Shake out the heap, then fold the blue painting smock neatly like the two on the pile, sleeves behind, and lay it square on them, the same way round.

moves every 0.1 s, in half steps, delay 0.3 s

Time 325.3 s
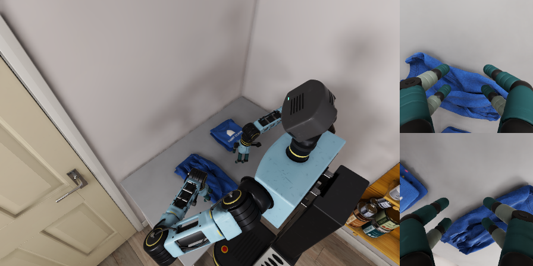C550 R554757422485599502512504401049t518467631i519532631m481532631r481468631e631687451 L500761367503599510405500531050t518533631i519467631m481467631r481533631e471688292

R501518443502472501500 L537512486504534501500
R501516443501470503500 L535512485504534499500
R501516443501470503500 L535512485504534499500
R503516444499470502500 L535512485504534501500
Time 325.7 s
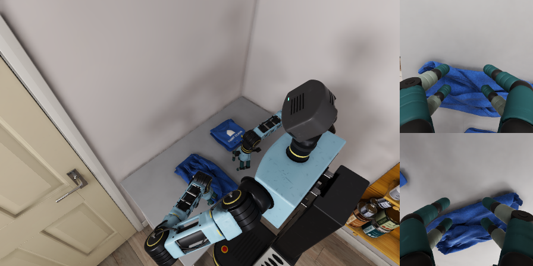C550 R553760412484599499529504405048t518468631i519532631m481532631r481468631e627690450 L506763365505599511413499550050t518533631i519467631m481467631r481533631e472689292

R503518446502470501500 L535512485504534501500
R502518448502472501500 L535514485502534501500
R504518448502472501500 L535514485502534501500
R506518449502472501500 L535514485502534501500
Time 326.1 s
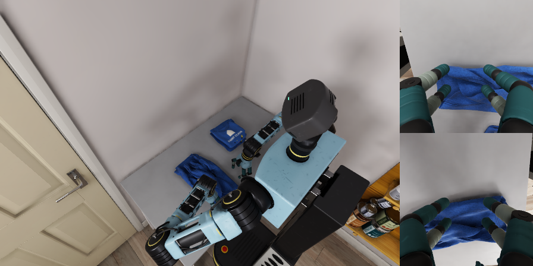C550 R553763402483599497545505411049t518467631i519533631m481533631r481467631e622693449 L512765363507599512425497566050t518533631i519467631m481467631r481533631e472690291

R505516451500470500500 L535514485504534501500
R507516451499470502500 L535514485504534499500
R505516455499472502500 L533512486504532499500
R507516458501474503500 L532512488504530499500
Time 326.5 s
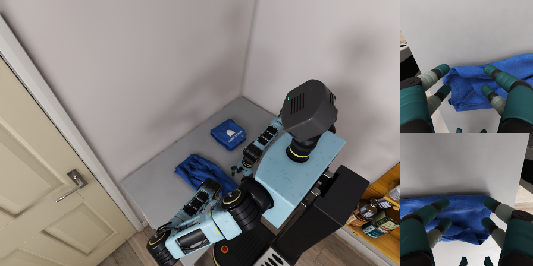C550 R554766394484599496560506420049t518467631i519533631m481533631r481467631e617697447 L518767360509599512440496580050t518533631i519467631m481467631r481533631e473691292

R507514464502476501500 L529510489502528501500
R507512469502478501500 L527510490502524501500
R506510472500480500500 L522508491502522501500
R505508474499482502500 L520508490502520501500
